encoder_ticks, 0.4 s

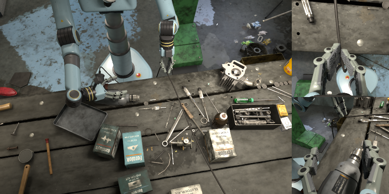R joints 59 -10 34 63 -107 83, 548 60 122, -42 84 -34, 89 45 0, 85. L joints 11 18 130 18 -112 19, 440 296 73, 40 2 -92, 12 -99 3, 2. Torso joints 396. Camera 1063 175 1019, -45 0 -90, 5 100 -2
2721,1934,2433,2769,827,2994,85,2178,2256,3524,2253,769,2265,2,396

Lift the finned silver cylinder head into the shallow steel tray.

2720,1934,2434,2769,827,2994,85,2199,2072,3491,2161,790,2211,0,396
